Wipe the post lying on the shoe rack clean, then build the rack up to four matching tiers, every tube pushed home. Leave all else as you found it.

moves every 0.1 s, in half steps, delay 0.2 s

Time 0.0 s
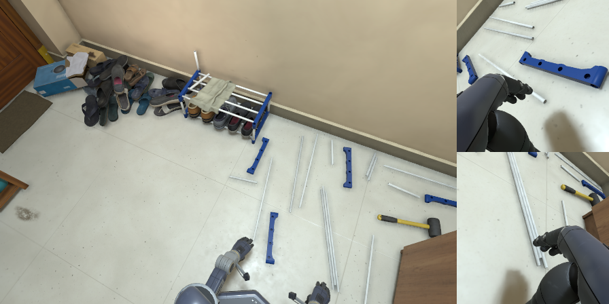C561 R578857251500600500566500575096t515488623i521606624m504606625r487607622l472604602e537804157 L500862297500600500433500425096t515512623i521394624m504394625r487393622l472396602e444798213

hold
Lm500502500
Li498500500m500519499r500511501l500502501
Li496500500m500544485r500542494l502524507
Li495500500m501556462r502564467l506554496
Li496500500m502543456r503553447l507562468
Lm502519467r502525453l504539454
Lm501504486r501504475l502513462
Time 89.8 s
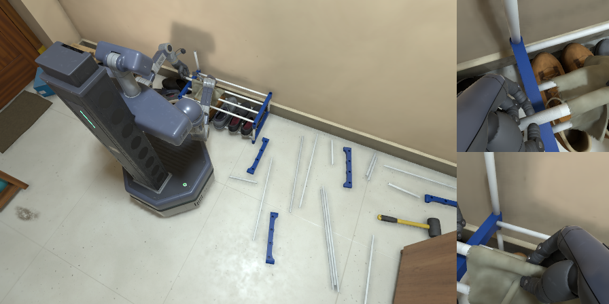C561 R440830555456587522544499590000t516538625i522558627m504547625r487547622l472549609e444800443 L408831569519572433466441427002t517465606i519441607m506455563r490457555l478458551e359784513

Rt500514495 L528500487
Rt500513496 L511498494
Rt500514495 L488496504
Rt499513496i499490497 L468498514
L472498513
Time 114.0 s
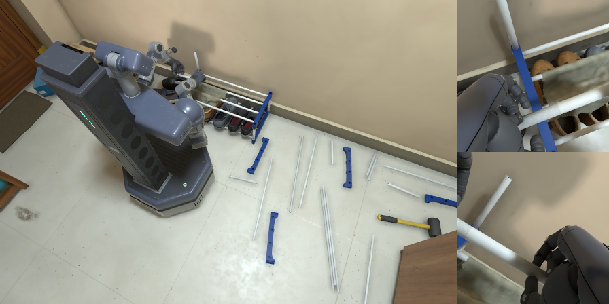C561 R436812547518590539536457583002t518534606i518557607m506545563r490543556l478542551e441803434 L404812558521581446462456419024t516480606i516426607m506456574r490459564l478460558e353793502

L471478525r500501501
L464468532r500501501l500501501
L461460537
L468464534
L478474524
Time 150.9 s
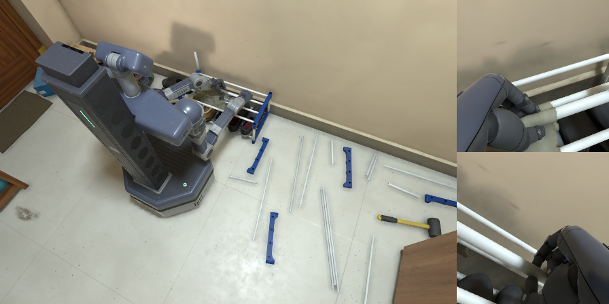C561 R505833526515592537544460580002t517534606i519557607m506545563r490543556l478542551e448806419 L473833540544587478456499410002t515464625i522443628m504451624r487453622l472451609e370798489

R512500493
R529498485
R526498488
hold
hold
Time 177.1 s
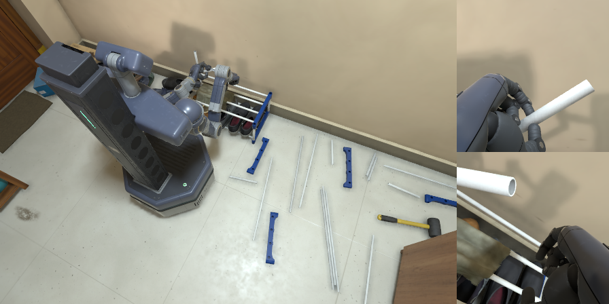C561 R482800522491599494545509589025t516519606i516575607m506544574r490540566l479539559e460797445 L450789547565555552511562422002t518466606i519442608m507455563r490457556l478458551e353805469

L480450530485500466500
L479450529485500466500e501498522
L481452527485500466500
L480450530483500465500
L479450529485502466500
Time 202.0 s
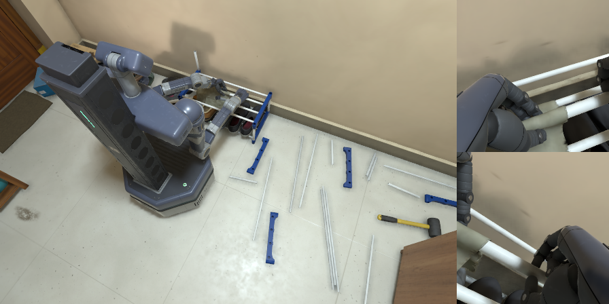C561 R500834528515592537542460582002t517534606i519558607m506545563r490543556l478542551e444805421 L473833541545587478456500410008t514469626i522443627m504449626r487452622l472448609e363791503

Lt501483495i499511497m500501498
Lt502480494i499513496m500502498
Lt501483495i499512496
Lt501488497i499510497m500501500
Lt501489498i498509497
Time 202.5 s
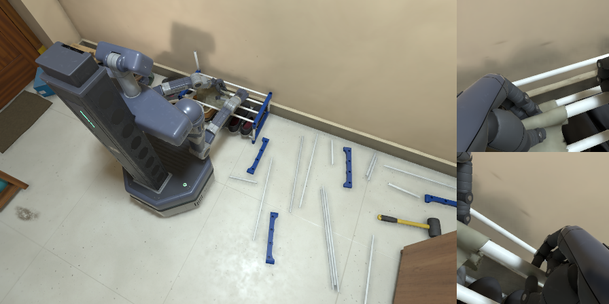C561 R500834528515592537542460582002t517534606i519558607m506545563r490543556l478542551e444805421 L473833541545587478456500410005t515467625i522443627m504450625r488453622l472450609e363791503

hold
Lt501488497i499510497
Lt501487497
R497498500 L502498499i499511497m501502499
R492498503
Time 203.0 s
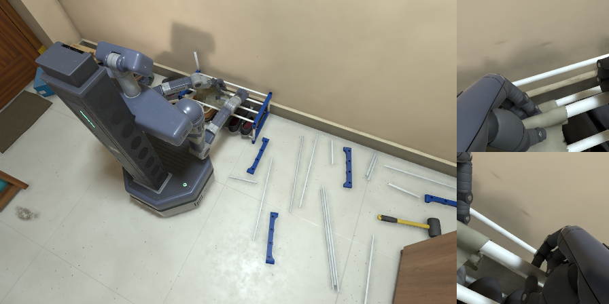C561 R500834528515592537542460582002t517534606i519558607m506545563r490543556l478542551e444805421 L473833540545587478456500410006t515467626i521442627m503450626r487453622l472450609e363791503

R486498508 L503498498t501486496
R484498509 L505498496t501484496i499512496m500503499
R492498503 L506498495t501483495i499513496
R516498491 L505500496t502481495m500503499
R537496479 L505500496t502480493i499514495m500503498
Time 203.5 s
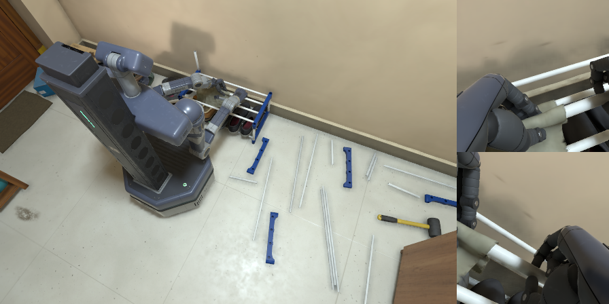C561 R498834529515592537542460582002t517534606i519558607m506545563r490543556l478542551e444805421 L474833540545587478456500410005t514467626i521443627m504451625r488453622l471449610e364791503

R548496474 L502500499t501479493
R546496475502500499500 L501498502m500503498
R531496484 L500498503l501501500
R511498494 L498500501
R486500505 L500500500t501481494
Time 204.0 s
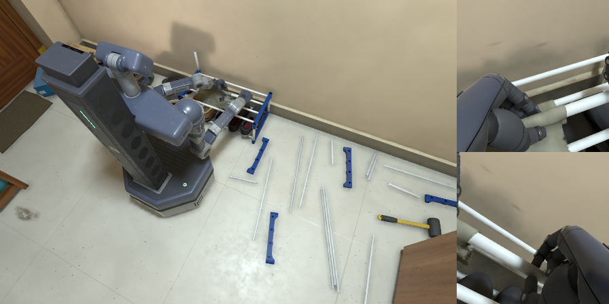C561 R507833525515592538541460582002t518534606i519558607m506545563r490543556l478542551e445805421 L476833539545587478456500410003t516465625i521443627m504451625r488453622l472451609e365791503

R468500514 L502498499
R459500521t504518490i504482488 L505496496
R463500521 L506496495
R477500513 L508498494
R494498502 L508498494
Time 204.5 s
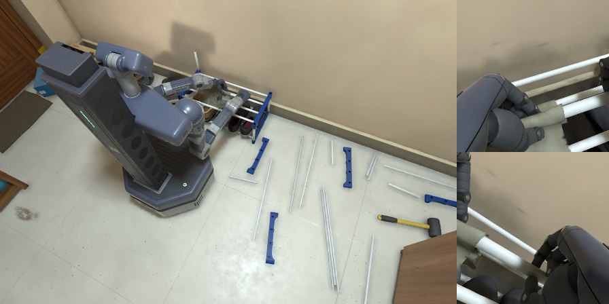C561 R502834527515591537542460582002t517534606i518558607m506545563r490543556l478542551e444805421 L475833540544587478457500410002t513465625i521443627m504451625r488453622l471451610e365791503

R517498490 L506498495
R537496479 L506498495
R548496474
R546496475 L498500501
R531496484 L498500501
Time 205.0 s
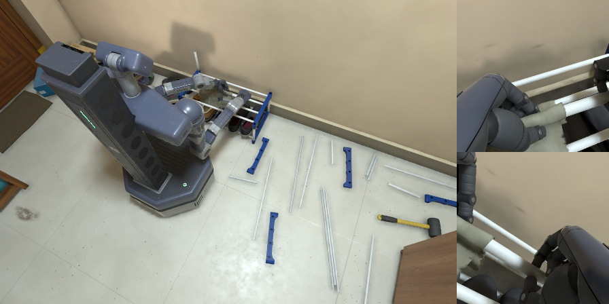C561 R505834526514592538541460582002t519534606i519557607m506545563r490543556l478542551e445805421 L478833538545587478456500410001t516464625i521443627m504452624r488453622l472451609e367790504

R511496494 L500500500
R488498507
R469500516 L502498499
R459502521 L505498496
R460502520 L508498494
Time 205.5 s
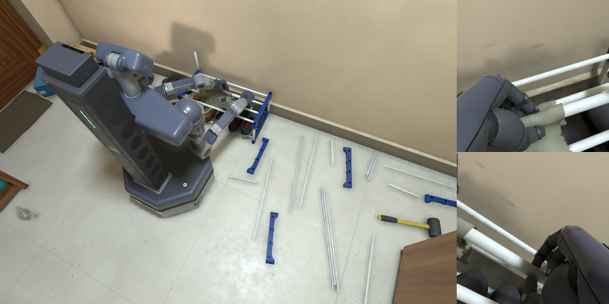C561 R508833524515592537541460582002t518534606i518558607m506545563r490543556l478542551e445805422 L478833539544587478457500410001t515463625i521443627m504452624r488453622l473451609e367790504

L508498491
R494498502 L508498491
R518496491 L506498495
R538496481 L505498496
R548496474 L502500499
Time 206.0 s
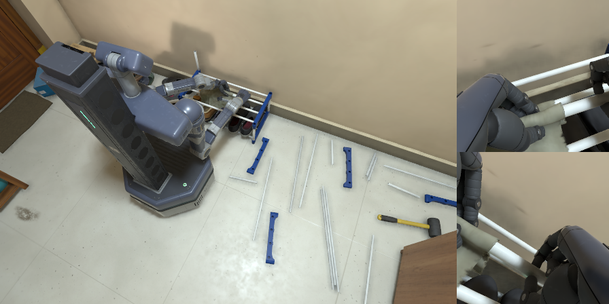C561 R503834527515592538541460582002t518534606i518558607m506545563r490543556l478542551e445805421 L479833538545587478456500410000t515464625i521444627m504452624r488453622l471450610e368790504

R548496474 L500500503
R531496484
R511498494 L498498501
R485500506 L500498500
R468500517 L503498498
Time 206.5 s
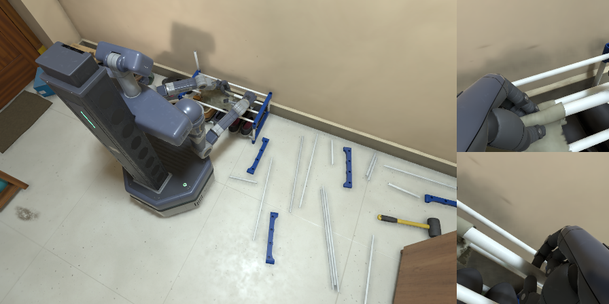C561 R512833522515592538541460582002t519534606i519557607m506545563r490543556l478542551e446805422 L480833537544587478456500410000t516463625i521444627m504452624r488453622l473451609e369790504

R459500521
R460500520 L508496494
hold
R497498500 L506498495
R517498490
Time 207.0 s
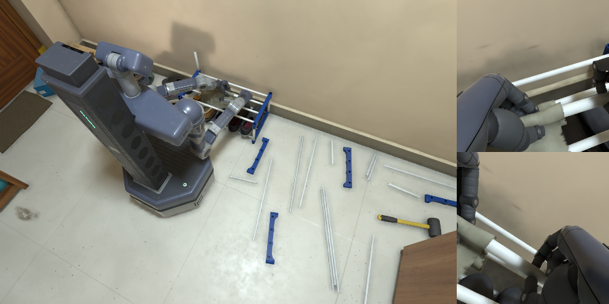C561 R505834526515592537541460582002t518534606i518558607m506545563r490543556l478542551e445805421 L481833537545587478456500410000t515463625i521444627m504452624r488453622l471450610e370790504

R534496482
R545496476
R541496479t502519489i504482489
R525496486
R505498496
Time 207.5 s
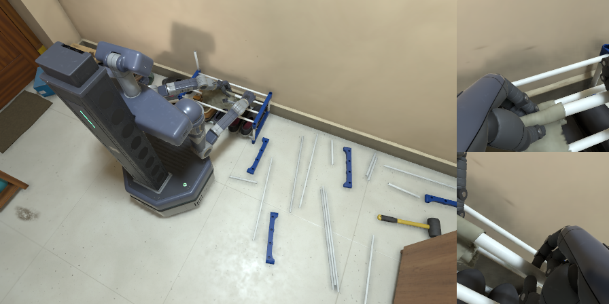C561 R512833522515592538541460582002t519534606i519557607m506545563r490543556l478542551e446805422 L482833536545587478456500410000t516463625i521444627m504452624r488453622l473451609e371789504

R482500509
R463500518
R454500522
R457500523
R469500516
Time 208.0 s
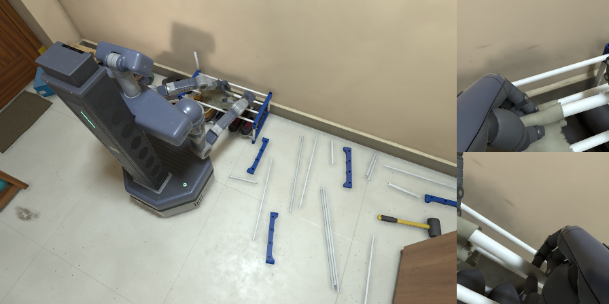C561 R509833524515591537542460582002t518534606i518558607m506545563r490543556l478542551e446805422 L481833537544587478457500410000t515463625i521444627m504452624r488453622l473451609e370789504

R491500504
R516498491
R534496482
R545496476
R543496477
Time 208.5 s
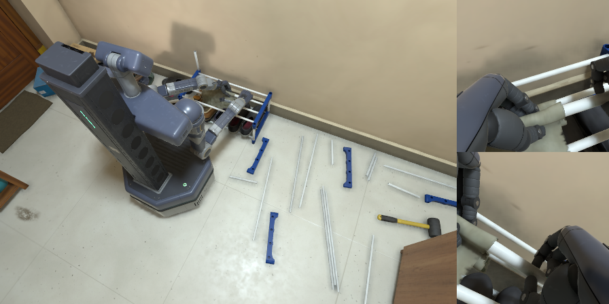C561 R507834525514592538541460582002t519534606i518558607m506545563r490543556l478542551e445805421 L482833536545587478456500410000t516463625i521444627m504452624r488453622l472451610e370789504

R528496484
hold
hold
hold
R502498499
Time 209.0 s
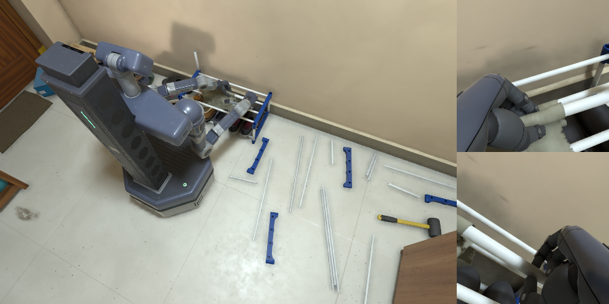C561 R514833521515592537541460582002t518534606i518558607m506545563r490543556l478542551e446805423 L482833536545587478456500410000t516463625i521444627m504453624r488453622l473451609e371789504

hold
hold
R482500509
R466500518
hold
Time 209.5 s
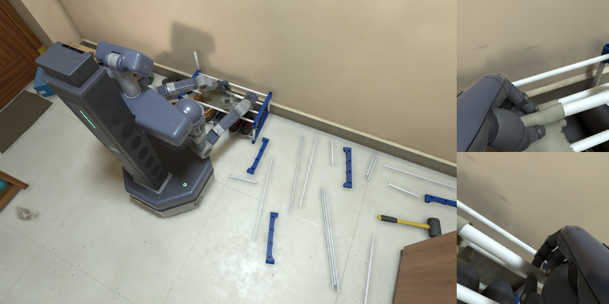C561 R514833521515592537541460582002t518534606i518558607m506545563r490543556l478542551e447805423 L481833537545587478456500410000t516463625i521444627m504453624r488453622l473451609e370789504

R492500503
R516498491
R530496483
R525496486
R509498496
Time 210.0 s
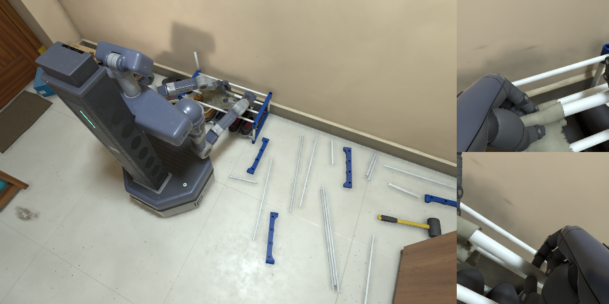C561 R512833522515592538541460582002t518534606i518558607m506545563r490543556l478542551e446805422 L482833536545587478456500410000t516463625i521444627m504452624r488453622l473451609e370789504

R488500507
R471500515
R472500513
R488500504
R512498493
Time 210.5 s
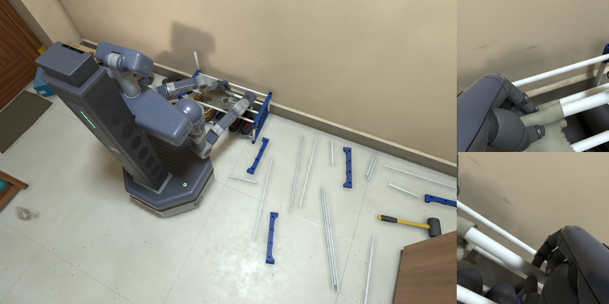C561 R511833523515591537541460582002t518534606i518558607m506545563r490543556l478542551e446805422 L481833537544587478457500410000t515463625i521444627m504452624r488453622l473451609e370789504

R528496484
R525496486
R509498496
R488500507
R471500515
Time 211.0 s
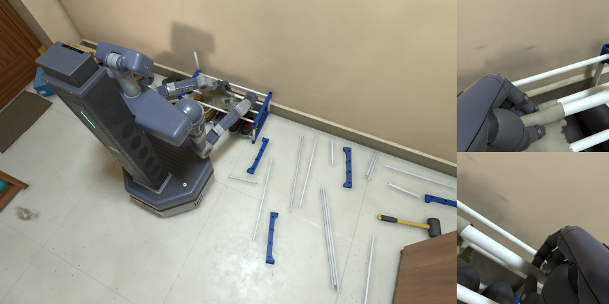C561 R514833521515592538541460582002t518534606i518558607m506545563r490543556l478542551e447805423 L482833536545587478456500410000t516463625i521444627m504452624r488453622l473451609e371789504

R472500513
R486500505
R511498492
R528496484e501498514
R525496486
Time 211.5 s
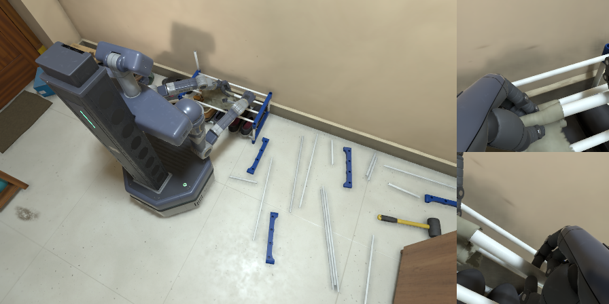C561 R511834523515592538541460582002t518534606i518558607m506545563r490543556l478542551e446805422 L481833537545587478456500410000t515463625i521444627m504452624r488453622l473451609e370789504

R508498497
R486500508
R469500516
R472500513
R488500504
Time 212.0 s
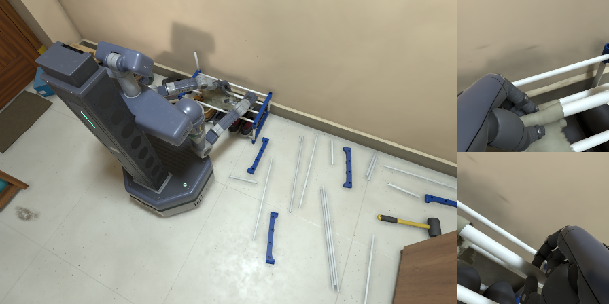C561 R513833522515592537541460582002t518534606i518558607m506545563r490543556l478542551e446805423 L481833537544587478457500410000t515463625i521444627m504452624r488453622l473451609e370789504

R512498493
R528496484
R525496486
R509498496
R486500508
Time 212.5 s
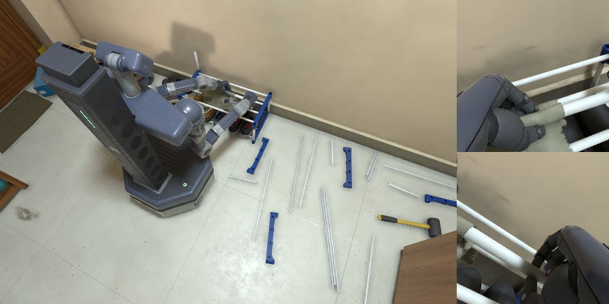C561 R514833521514592537541460582002t518534606i518558607m506545563r490543556l478542551e446805423 L482833536545587478456500410000t516463625i521444627m504452624r488453622l473451609e370789504

R469500516
R474498512
R488498504
R512498493
R528498484
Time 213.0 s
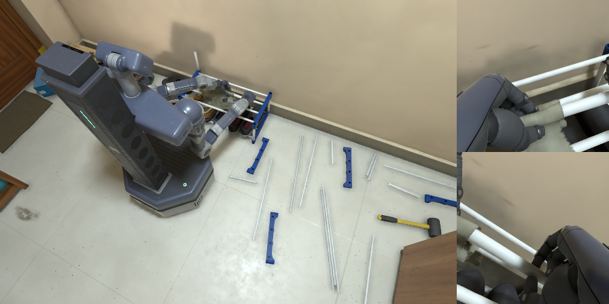C561 R511833523515591538541460582002t518534606i518558607m506545563r490543556l478542551e445805422 L481833537545587478456500410000t515463625i521444627m504452624r488453622l473451609e370789504

R525498486
R509498496
R488498507
R471500515
R472500513
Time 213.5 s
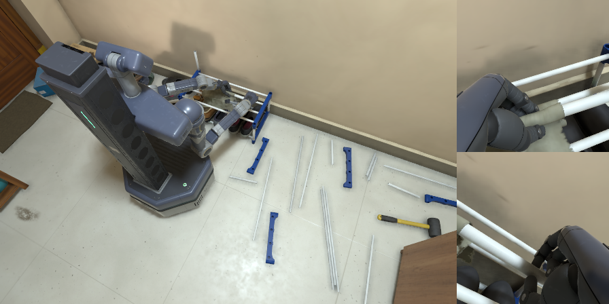C561 R514833521515592537541460582002t518534606i518558607m506545563r490543556l478542551e446805423 L481833536544587478456500410000t516463625i521444627m504452624r488453622l473451609e370789504

R488500504
R512498493
R528496484
R525496486t501519489
R509498496
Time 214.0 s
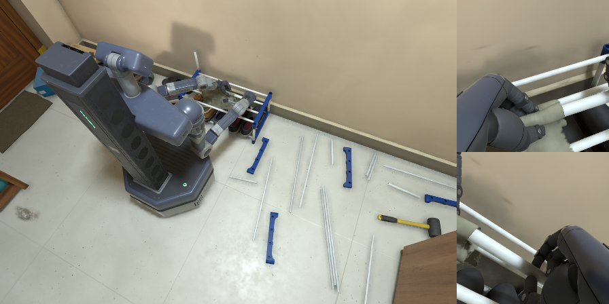C561 R512833522514592538541460582002t518534606i518558607m506545563r490543556l478542551e446805423 L482833536545587478456500410000t516463625i521444627m504452624r488453622l473451609e370789504

R486500508
R469500516
R472500513
R490500503
R511498492
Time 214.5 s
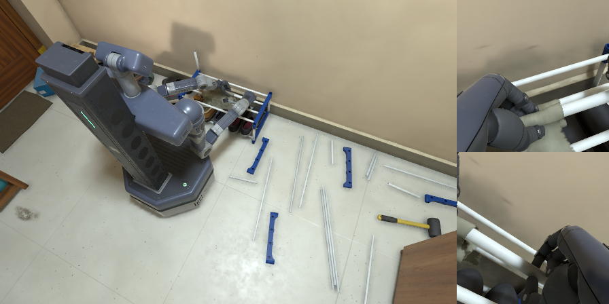C561 R511833523515591538542460582002t517534606i518558608m506545563r490543556l478542551e446805423 L481833537544587478456500410000t515463625i521444627m504452624r488453622l473451609e370789504

R528496484
R525496486
R514498492
R506498495500500500500
R503498498
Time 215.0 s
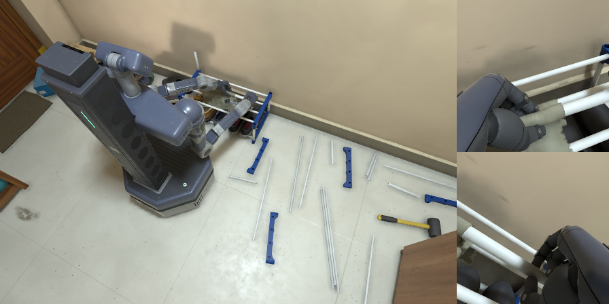C561 R514833521515592537541460582002t518534606i518558607m506545563r490543556l478542551e446805423 L482833536545587478456500410000t516463625i521444627m504452624r488453622l473451609e371789504

hold
hold
hold
hold
hold
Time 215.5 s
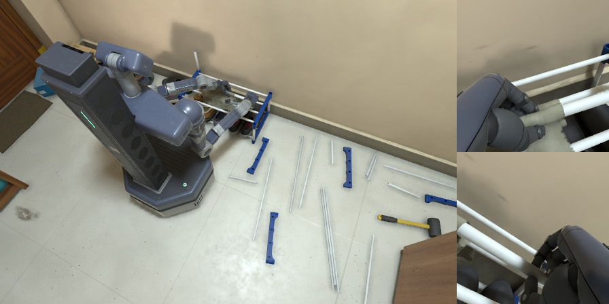C561 R515833521514592537541460582002t517534606i518558607m506545563r490543556l478542551e446805423 L481833536545587478456500410000t516463625i521444627m504452624r488453622l473451609e370789504

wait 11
R514498492
R531498484
R547498477
R558496471
R560492470
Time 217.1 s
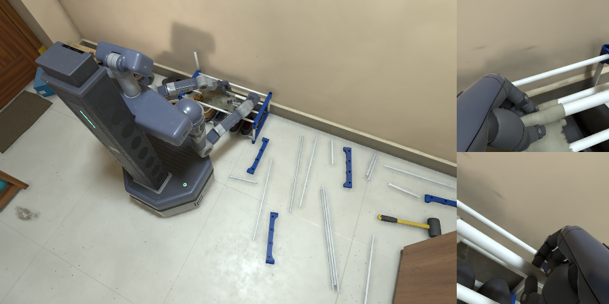C561 R518833519514592537541460582002t518534606i518558607m506545563r490543556l478542551e447805424 L482833536545587478456500410000t516463625i521444627m504453624r488453622l473451609e371789504

R553486475 Lt500488496i500509497m501502500r500499500
R541482479 Lt500496498i500502499m500495501r499493501l498494501
R531482484 Lt499509499i501486501m500488500r499482501l498481501
R518488491 Lt499519500i500480500m500477501r499474500l499474500
Lt499521501i500482500r500480499l501479499
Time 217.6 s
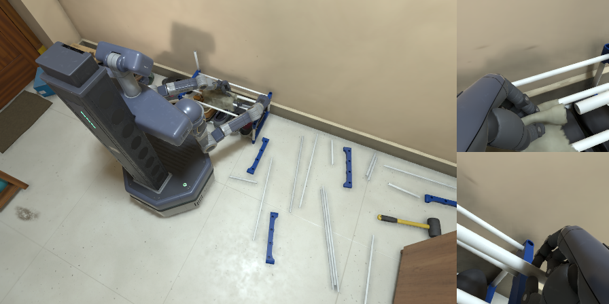C561 R532831512514592537541460582002t517534606i518558608m506545563r490543556l478542551e452804429 L481833537545587478456500410000t516461624i521447626m504449625r487450622l472449610e370789504

Lt499514500i500488498m500486500r501490499
Li500495499m500494499r501495499l501495499
Lt500501500
hold
L497490500
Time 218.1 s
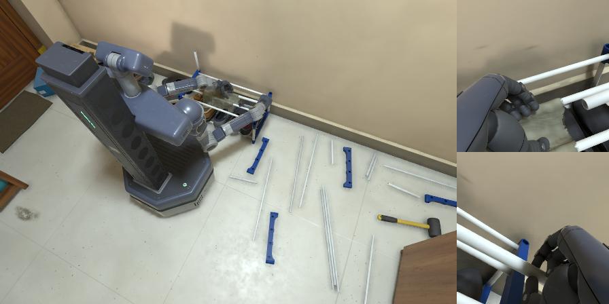C561 R534830512514592537541460582002t517534606i518558608m506545563r490543556l478542551e453803431 L481833536545587478456500410039t515481624i521426625m504426625r487426622l472424609e370789504

L494482502
L491470504e491494512
L489458506
L483448508
L477444510
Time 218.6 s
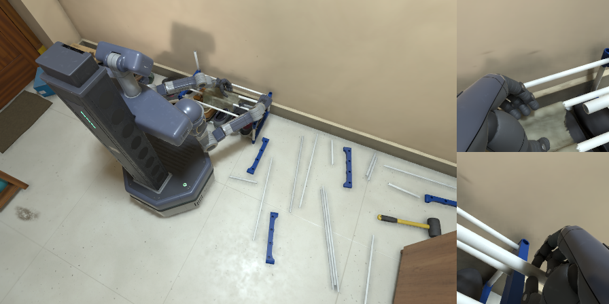C561 R534830512514592537541460582002t517534606i518558608m506545563r490543556l478542551e453803431 L480828537545587478456500410040t515481625i521426625m504426625r487425621l472423609e369789505

L474442512
L472444513
L478454511
L485468506
Rt504519488 L491484502
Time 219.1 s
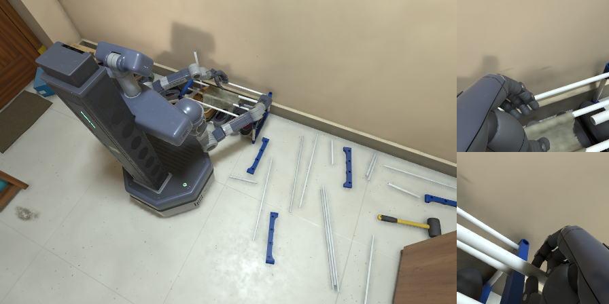C561 R534830512514592537541460582002t517534606i518558608m506545563r490543556l478542551e453803431 L474813540545587479456500410040t515481625i521426625m504426625r487425621l472423609e365788508

L497494500
hold
hold
hold
hold
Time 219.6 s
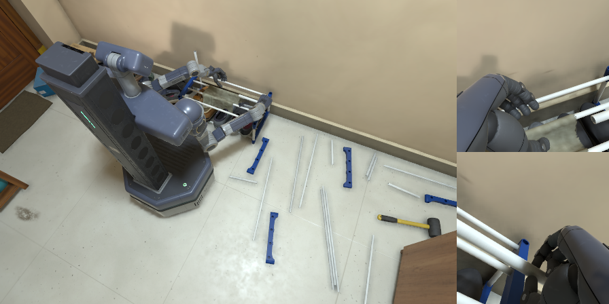C561 R534830512514592537541460582002t518534606i518558607m506545563r490543556l478542551e453803431 L472810541545587478456500410040t515481625i521426625m504426625r487425621l472423609e364787508

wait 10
Lt500501500i499499500
Lt500507501i499492502m500509495r500505499l501501500
Lt500517501i497481501m501525480r501518489l503514497
Lt500526500i495474499m502528464r502531470l506533483
Lt500525498i495478497m502520459r502530455l506536465
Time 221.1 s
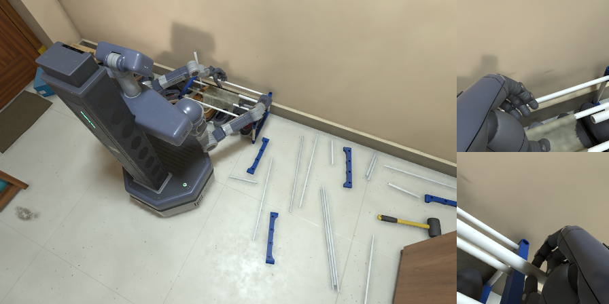C561 R534830512514592537541460582002t518534606i518558607m506545563r490543556l478542551e453803431 L472810541545587478456500410043t515484625i520421627m504431622r487427621l472423609e364787508

Li497487497m501508473r502516458l504522458
Lm501502485r501505478l501506469
Ll500500484
Lm500500496r500500498
R500492497501500502500 L499498498501500502500t500490501i499507501r500499496
